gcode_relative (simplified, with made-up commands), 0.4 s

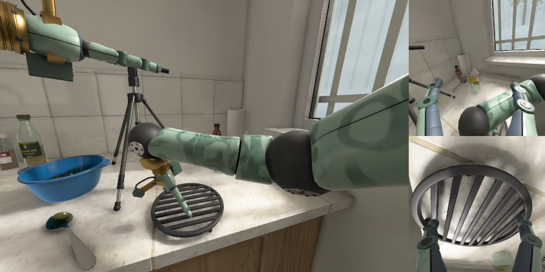R 416 -46 932, 13 -28 -95, 91 41 0, 83, tips 0 -54 94, 0 54 94. L 357 6 1219, 55 -83 -7, -82 -53 -23, 83, tips 0 50 96, 0 -49 97. Camera 121 -27 1162, 93 -28 -23, -29 -96 0

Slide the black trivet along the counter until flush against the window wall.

T1 G91 G1 X-11.8 Y24.2 Z6.3 A0.0 B0.1 C4.1 S83.2
T1 M100 (thumb) 0.0 -3.4 -1.6
T1 M100 (index) 0.0 2.9 -1.7
